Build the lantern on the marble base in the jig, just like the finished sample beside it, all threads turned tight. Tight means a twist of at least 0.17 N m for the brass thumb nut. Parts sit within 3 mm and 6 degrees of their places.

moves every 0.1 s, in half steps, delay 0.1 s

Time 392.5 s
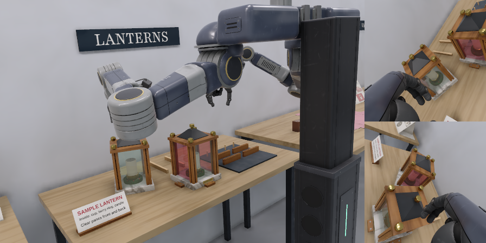C513 R537558574499600500401499510050t515515624i524579625m506579625r490540566l478539559e629548582 L446564501500600500511500401034t515478624i523429625m506429625r490460566l479461560e471528403

hold
hold
R502498498
hold
hold
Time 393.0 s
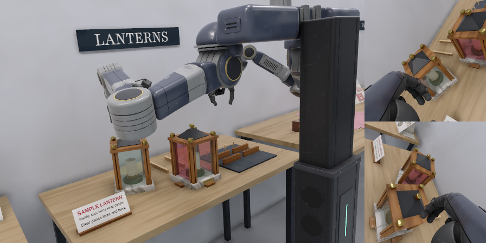C513 R539557574500600500401500510050t515515624i524579625m506579625r490540566l478539559e630548582 L446564501500600500511500401034t515478624i523429625m506429625r490460566l479461560e471528403

hold
hold
hold
hold
hold
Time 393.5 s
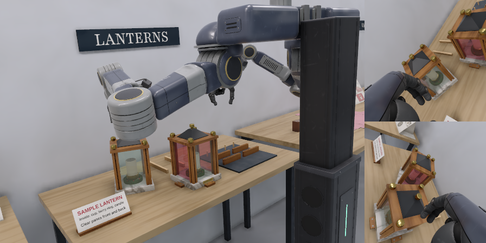C513 R539557574500600500401500510050t515515624i524579625m506579625r490540566l478539559e630548582 L446564501500600500511500401034t515478624i523429625m506429625r490460566l479461560e471528403

hold
hold
hold
hold
hold
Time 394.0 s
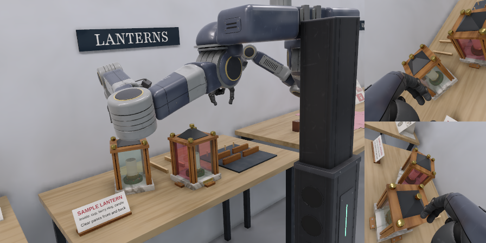C513 R539557574500600500401500510050t515515624i524579625m506579625r490540566l478539559e630548582 L446564501500600500511500401034t515478624i523429625m506429625r490460566l479461560e471528403

done
